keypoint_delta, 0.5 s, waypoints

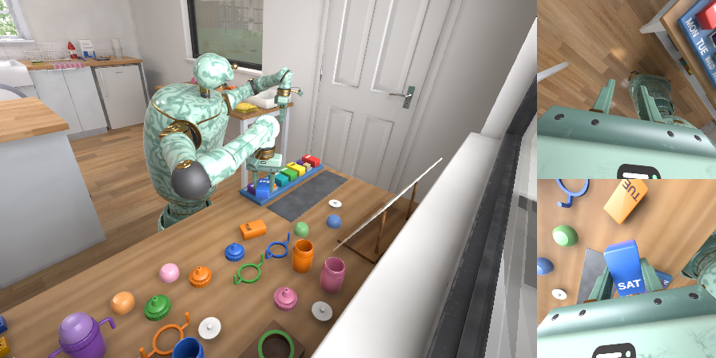R 1 484 753, 1 100 -1, -99 1 13, 44. L 89 429 1345, 0 100 0, -17 0 -99, 39. Base. Camera 1411, 2 51 86, 100 -4 0

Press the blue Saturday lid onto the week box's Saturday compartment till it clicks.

R518515627479502543519500463 L500500500500500500500501500 B500500500
